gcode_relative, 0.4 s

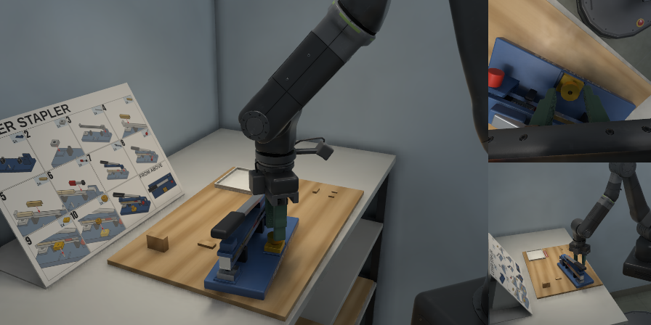R 376 275 914, -1 -1 -100, -100 8 0, 38. Base. Camera -324 558 1349, 88 -28 -38, -31 -95 -1

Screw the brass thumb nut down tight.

G91 G1 X-1.0 Y-24.8 Z44.4 A0.2 B0.1 C14.9 S37.5
